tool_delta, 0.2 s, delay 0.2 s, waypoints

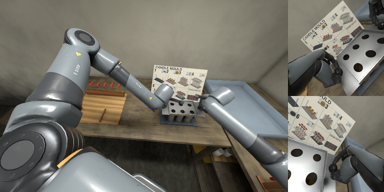R 379 495 401, 0 100 -1, 46 1 89, 12, tips 15 26 123, 25 65 125, 6 44 69, -13 40 61. L 137 496 420, 0 100 -1, -27 -1 -96, 11, tips 16 -27 123, 25 -65 124, 6 -44 69, -13 -40 61. Base. Head 27 45. Camera 647, 0 70 71, 100 0 0

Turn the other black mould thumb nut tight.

R500499500500500552488t504512497i499488496m500500498r500500497 L500498500500500548489t502486496i499511497m500500498r500500497 B500500500
